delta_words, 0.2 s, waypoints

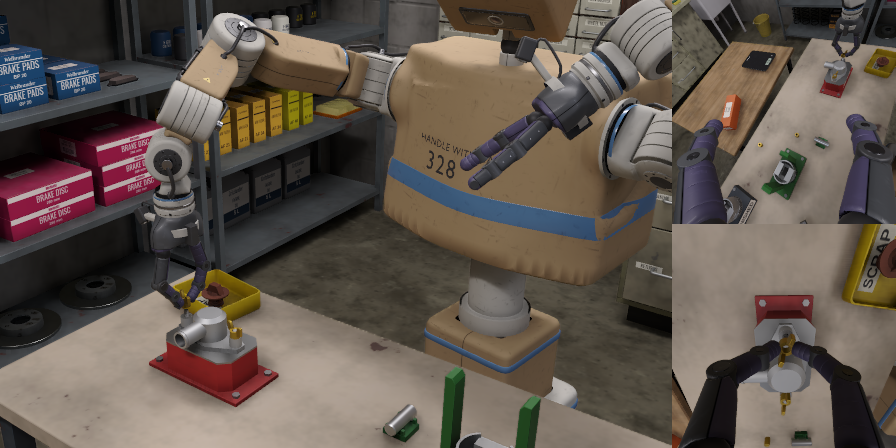R -234 608 1116, 2 100 1, 62 -2 78, 9, tips 0 -11 145, 0 15 146. L 162 307 872, -78 62 -5, 10 20 98, 126, tips 0 75 146, 0 -74 147. Base. Camera 1526, 0 40 92, 100 -1 0

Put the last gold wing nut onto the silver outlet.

R right 1 down 6 close 9t500514493i500477490 L right 0 B500500500
